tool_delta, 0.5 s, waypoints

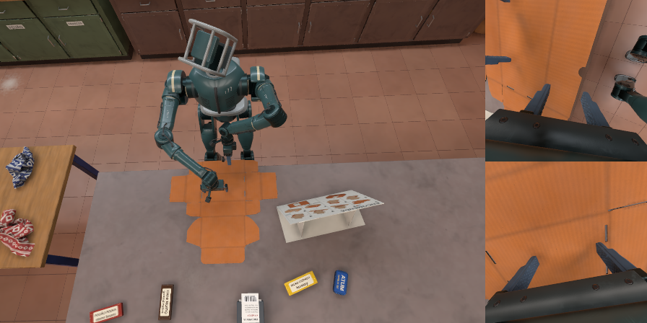R -206 1385 465, 0 100 6, -100 0 -3, 110. L -132 1370 646, 2 93 -38, -2 38 93, 60. Base. Camera 1414, -4 91 42, 100 4 0

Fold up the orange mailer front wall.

R503498535500501500500 L505510527501501500500 B500500500
